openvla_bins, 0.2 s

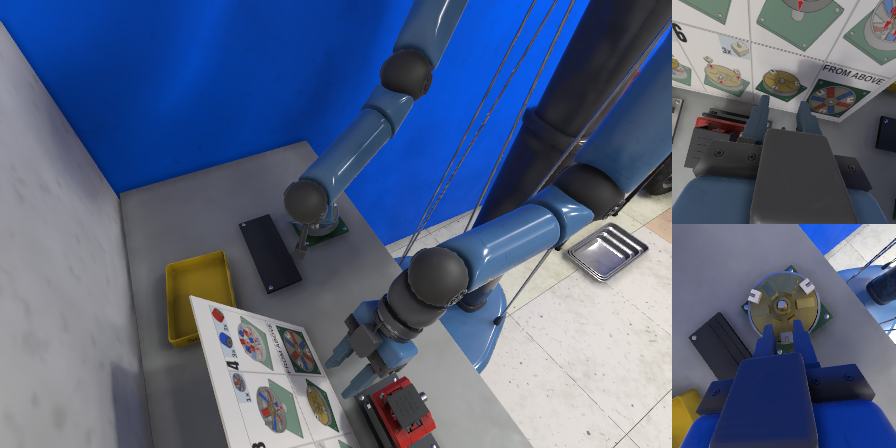R -51 -17 813, 1 9 100, 100 3 -1, 26. L 12 235 530, -54 75 39, -51 -65 56, 40. Base. Camera 681, 1 -65 -76

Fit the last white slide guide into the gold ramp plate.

128 115 115 118 115 104 71 128 128 128 128 128 128 108 128 128 128
